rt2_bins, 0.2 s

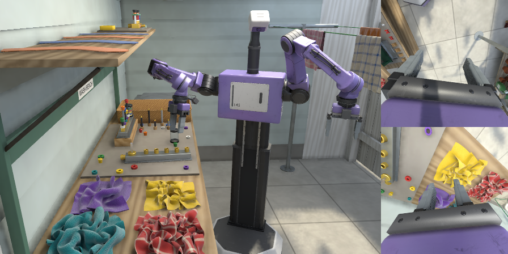R 490 -262 261, 15 -7 -99, 43 90 1, 43. L 404 425 291, 0 0 -100, 0 100 0, 94. Base. Camera 1739 249 749, -89 -32 -33, -33 94 0

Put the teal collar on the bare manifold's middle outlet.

0 136 92 113 126 122 115 139 128 128 128 128 128 128 0 128 128 128
